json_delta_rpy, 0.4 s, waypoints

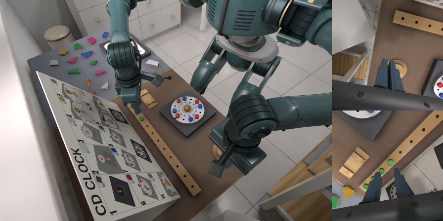R 543 -35 844, -1 -1 -100, 69 73 -1, 25. L 509 289 858, 1 0 -100, -17 -99 -1, 3. Base. Camera 719 321 1332, -38 -45 -81, -71 70 -6

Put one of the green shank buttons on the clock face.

{"right": {"position": {"x": 2.8, "y": 4.9, "z": -36.8}, "rotation": {"roll": 0.4, "pitch": -0.2, "yaw": 32.1}}, "left": {"position": {"x": 0.0, "y": -0.1, "z": -0.1}, "rotation": {"roll": 0.0, "pitch": 0.1, "yaw": 0.0}, "grip": 0.06}}
